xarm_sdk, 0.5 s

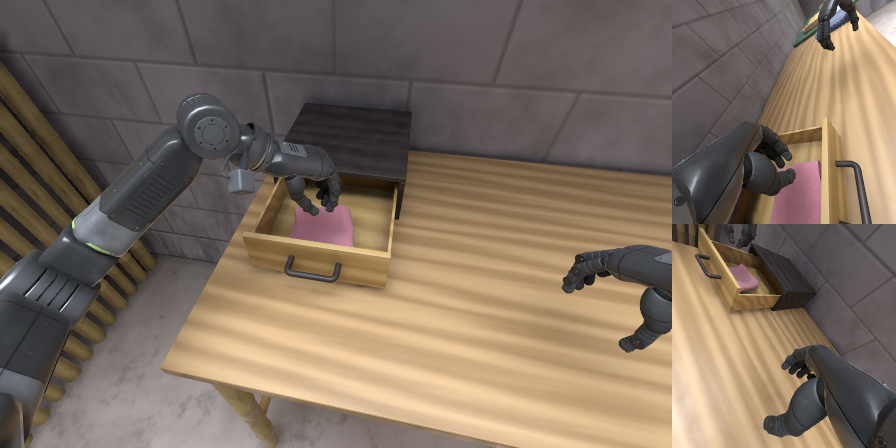R 378 -279 162, -1 0 -100, 88 48 0, 73, tips 15 3 124, 21 90 125, 4 91 125, -12 91 122, -27 91 109. L 498 127 171, 9 -15 -98, -50 85 -18, 9, tips 15 -35 125, 21 -60 125, 4 -57 125, -12 -54 121, -28 -59 109. Base. Head 11 43. Camera 104 15 557, 67 15 -73, 20 -98 -1
right.set_servo_cartesian([378.4, -278.5, 161.8, -179.7, -0.3, 118.4])
right.set_gripper_position(642)
right.move_thumb(14.9, 3.0, 124.2)
right.move_index(21.1, 90.3, 125.3)
right.move_middle(3.9, 90.8, 125.0)
right.move_ring(-12.2, 90.9, 121.6)
right.move_little(-26.9, 90.6, 108.7)
left.set_servo_cartesian([497.7, 127.0, 170.7, -169.7, 0.3, -149.6])
left.set_gripper_position(78)
left.move_thumb(15.3, -34.6, 124.7)
left.move_index(21.2, -60.2, 125.3)
left.move_middle(4.0, -56.8, 125.2)
left.move_ring(-12.4, -53.6, 121.3)
left.move_little(-27.7, -59.0, 109.3)
base.move(0.0, 0.0, 0.0)
head.move(11.4, 43.0)

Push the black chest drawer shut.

right.set_servo_cartesian([377.9, -278.1, 162.2, -179.7, -0.2, 118.4])
right.set_gripper_position(644)
right.move_thumb(15.0, 3.9, 124.2)
right.move_index(21.0, 91.1, 125.2)
right.move_middle(4.0, 91.0, 125.0)
right.move_ring(-12.1, 91.8, 121.5)
right.move_little(-27.2, 92.6, 108.5)
left.set_servo_cartesian([458.0, 155.6, 163.4, -160.0, 0.4, -132.1])
left.set_gripper_position(1)
left.move_thumb(15.3, -43.9, 123.8)
left.move_index(21.2, -52.0, 125.4)
left.move_middle(4.0, -50.7, 125.3)
left.move_ring(-12.4, -50.9, 121.5)
left.move_little(-27.7, -54.0, 109.3)
head.move(11.3, 43.0)
